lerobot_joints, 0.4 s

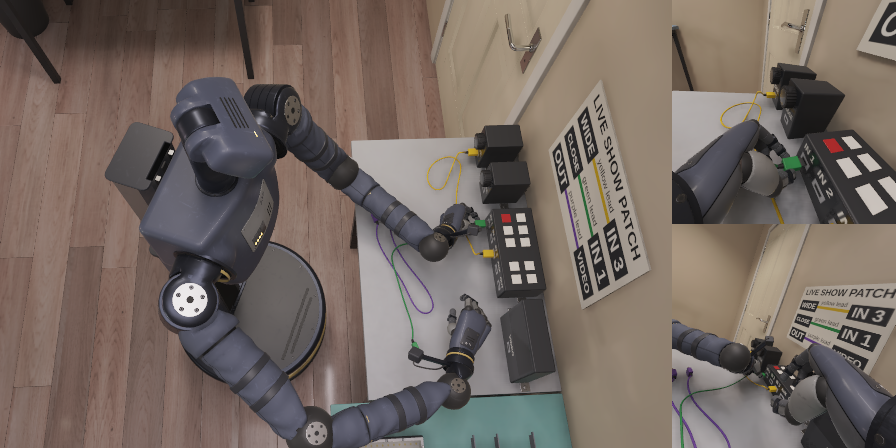R joints 74 28 -90 65 -18 49 104, 589 9 993, -17 63 -76, 28 77 57, 13, tips 15 27 124, 15 67 125, 7 44 74, -10 40 66, -22 39 60. L joints 24 11 -29 79 -37 -96 148, 606 300 839, 69 27 -67, 37 -93 0, 6, tips 15 -32 124, 16 -60 126, 6 -45 63, -10 -43 56, -22 -42 51. Torso joints 735. Base. Camera 388 -413 2322, -9 37 -93, 95 31 3
{"right_j1.pos": 73.9, "right_j2.pos": 28.4, "right_j3.pos": -90.5, "right_j4.pos": 65.2, "right_j5.pos": -18.3, "right_j6.pos": 48.6, "right_j7.pos": 104.0, "right_grip.pos": 14, "right_thumb_x.pos": 15.3, "right_thumb_y.pos": 26.8, "right_thumb_z.pos": 123.8, "right_index_x.pos": 15.1, "right_index_y.pos": 66.7, "right_index_z.pos": 125.2, "right_middle_x.pos": 6.7, "right_middle_y.pos": 43.8, "right_middle_z.pos": 74.1, "right_ring_x.pos": -10.1, "right_ring_y.pos": 39.9, "right_ring_z.pos": 66.0, "right_little_x.pos": -21.5, "right_little_y.pos": 38.6, "right_little_z.pos": 59.6, "left_j1.pos": 24.4, "left_j2.pos": 10.7, "left_j3.pos": -29.4, "left_j4.pos": 79.2, "left_j5.pos": -37.3, "left_j6.pos": -96.2, "left_j7.pos": 147.8, "left_grip.pos": 6, "left_thumb_x.pos": 15.0, "left_thumb_y.pos": -31.6, "left_thumb_z.pos": 124.1, "left_index_x.pos": 15.8, "left_index_y.pos": -59.7, "left_index_z.pos": 125.7, "left_middle_x.pos": 6.2, "left_middle_y.pos": -45.1, "left_middle_z.pos": 62.9, "left_ring_x.pos": -10.5, "left_ring_y.pos": -42.5, "left_ring_z.pos": 56.1, "left_little_x.pos": -22.0, "left_little_y.pos": -41.6, "left_little_z.pos": 50.9, "t1.pos": 734.8, "forward.pos": 0.0, "left.pos": 0.0, "turn_left.pos": 0.0}

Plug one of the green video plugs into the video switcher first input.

{"right_j1.pos": 73.9, "right_j2.pos": 28.3, "right_j3.pos": -90.5, "right_j4.pos": 64.9, "right_j5.pos": -18.3, "right_j6.pos": 48.7, "right_j7.pos": 104.0, "right_grip.pos": 13, "right_thumb_x.pos": 15.4, "right_thumb_y.pos": 27.7, "right_thumb_z.pos": 123.8, "right_index_x.pos": 15.0, "right_index_y.pos": 65.5, "right_index_z.pos": 125.1, "right_middle_x.pos": 6.2, "right_middle_y.pos": 43.5, "right_middle_z.pos": 73.8, "right_ring_x.pos": -10.1, "right_ring_y.pos": 40.0, "right_ring_z.pos": 65.6, "right_little_x.pos": -21.3, "right_little_y.pos": 38.6, "right_little_z.pos": 59.7, "left_j1.pos": 25.0, "left_j2.pos": 10.6, "left_j3.pos": -28.5, "left_j4.pos": 78.4, "left_j5.pos": -36.5, "left_j6.pos": -94.9, "left_j7.pos": 148.3, "left_grip.pos": 0, "left_thumb_x.pos": 19.4, "left_thumb_y.pos": -66.1, "left_thumb_z.pos": 108.9, "left_index_x.pos": 22.5, "left_index_y.pos": -25.7, "left_index_z.pos": 108.0, "left_middle_x.pos": 6.2, "left_middle_y.pos": -45.1, "left_middle_z.pos": 62.8, "left_ring_x.pos": -10.7, "left_ring_y.pos": -42.7, "left_ring_z.pos": 55.8, "left_little_x.pos": -21.4, "left_little_y.pos": -41.1, "left_little_z.pos": 51.3, "t1.pos": 734.8, "forward.pos": 0.0, "left.pos": 0.0, "turn_left.pos": 0.0}
